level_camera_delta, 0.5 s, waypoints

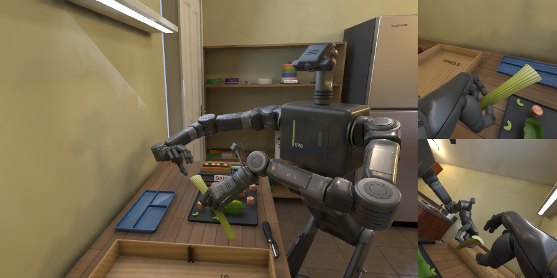R -90 358 937, 48 50 -72, 28 -87 -42, 53, tips 15 12 124, 24 79 126, 6 82 125, -10 40 66, -22 39 60. L 3 438 793, -29 84 46, 84 -2 55, 11, tips 17 -28 107, 18 -64 108, 6 -45 63, -10 -42 56, -22 -42 51. Base. Camera 1404, 0 26 97, 100 2 0

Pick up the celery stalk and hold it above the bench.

R519528461500500500476t501516498i499490499m501487498r500500498l501500498 L500532502501500501489t500497498i501506497m500500500r500500500l500500500 B500500500
